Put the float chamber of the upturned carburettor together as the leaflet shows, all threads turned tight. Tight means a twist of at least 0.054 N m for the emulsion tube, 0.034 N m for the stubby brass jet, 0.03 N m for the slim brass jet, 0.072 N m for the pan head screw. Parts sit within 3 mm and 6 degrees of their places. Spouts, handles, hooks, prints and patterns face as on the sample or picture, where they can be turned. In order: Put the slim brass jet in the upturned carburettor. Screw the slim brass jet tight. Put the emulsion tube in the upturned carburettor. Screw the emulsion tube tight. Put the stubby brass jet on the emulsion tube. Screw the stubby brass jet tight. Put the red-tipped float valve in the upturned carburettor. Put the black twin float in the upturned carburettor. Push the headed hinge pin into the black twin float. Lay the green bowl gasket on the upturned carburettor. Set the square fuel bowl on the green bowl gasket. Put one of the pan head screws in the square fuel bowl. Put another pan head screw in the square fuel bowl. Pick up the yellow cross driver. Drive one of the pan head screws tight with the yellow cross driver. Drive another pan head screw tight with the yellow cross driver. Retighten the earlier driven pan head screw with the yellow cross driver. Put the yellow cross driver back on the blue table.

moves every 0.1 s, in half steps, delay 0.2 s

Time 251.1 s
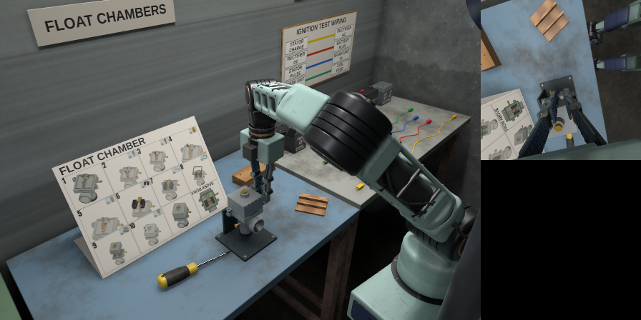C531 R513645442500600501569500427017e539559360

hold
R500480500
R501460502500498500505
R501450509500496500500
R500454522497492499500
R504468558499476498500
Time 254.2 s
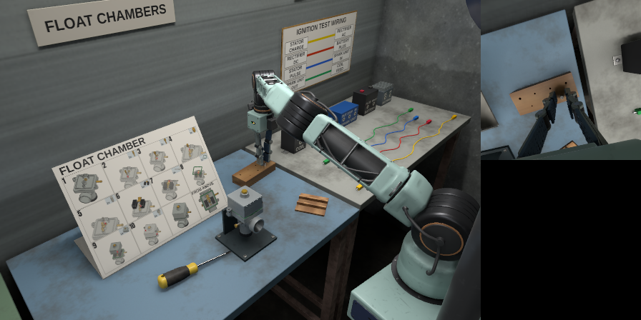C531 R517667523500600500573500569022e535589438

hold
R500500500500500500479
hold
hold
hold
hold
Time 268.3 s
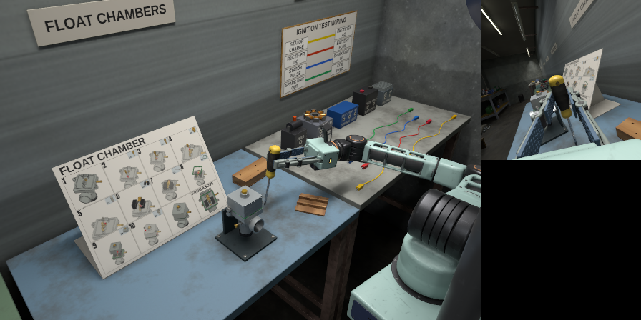C531 R525640475408491461461500592033e659644448

R500510500502500496500
R504510502505500489500
R509510506509500477500
R516510509513502467500
R518512509519502460500
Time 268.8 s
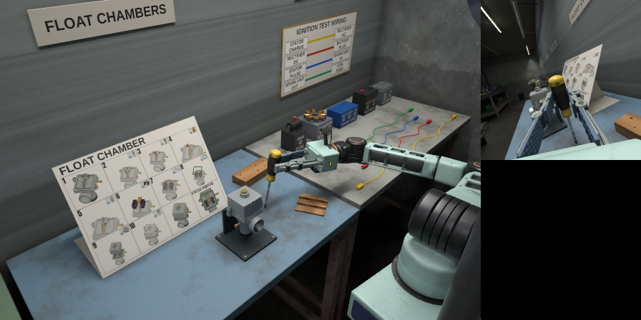C531 R526642475408497460460500592033e659639449

R520512511521500456500
R521512512522500454500
R521510510520500452500
R523506509522500454500
R521506510520500455500
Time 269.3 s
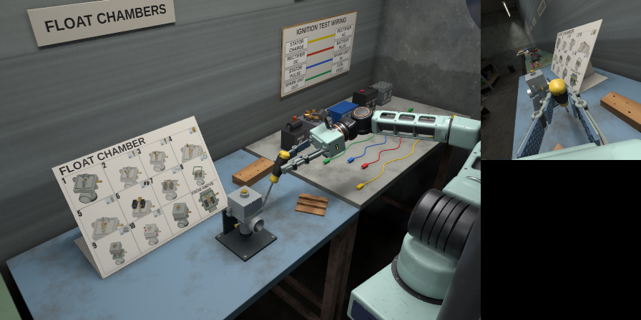C531 R532643478415539464461500592032e660606449

R518504509519500458500
R517506508516500460500
R516506506514500464500
R515506507513500469500
R511504505511500478500
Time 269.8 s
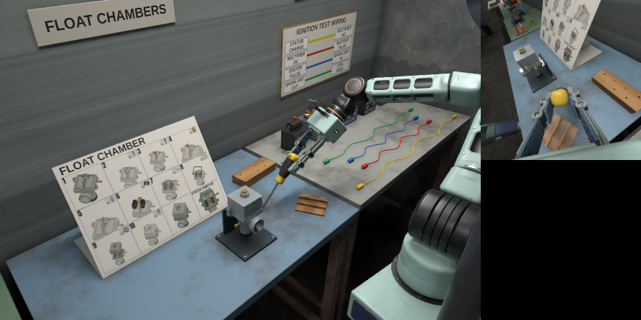C531 R537645480437573473461500592032e649577445

R504502502506500488500
hold
R501502502501500497507
hold
R500500500
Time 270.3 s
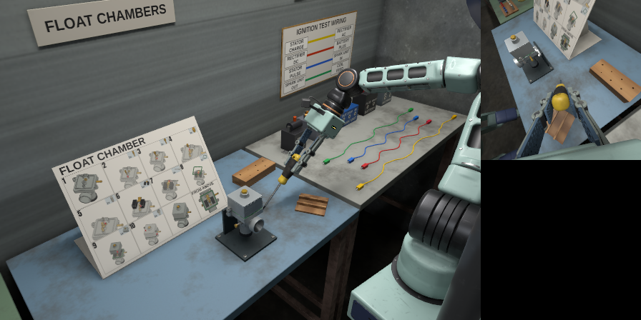C531 R539645481445580476461500592032e645571444

hold
R500500500500500500500
hold
hold
R500500500500500500490
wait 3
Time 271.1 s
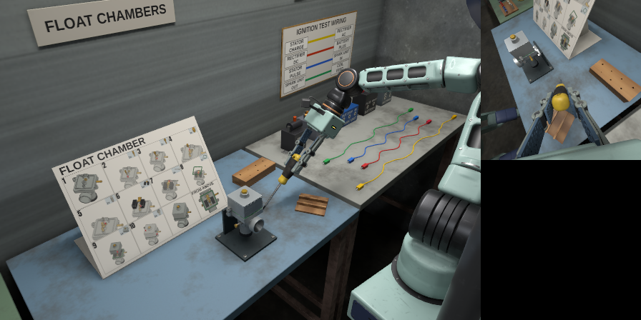C531 R539645481445580476461500592031e645571444

R497488499502498499500
R493466497506494498500
R487436492515482497500
R478408481529464492500
R466396472536450489500
